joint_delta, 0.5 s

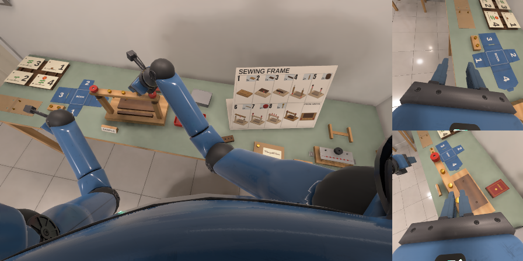R joints -31 30 91 18 -78 158, 603 179 247, 40 60 -69, 83 -56 0, 13. L joints 27 12 94 -25 -63 -148, 553 554 128, 41 64 -65, 84 -54 0, 44. Torso joints 702. Base. Camera 93 -8 808, 46 -5 -89, -12 -99 0

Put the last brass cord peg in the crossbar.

R500482475504542486494 B500500500
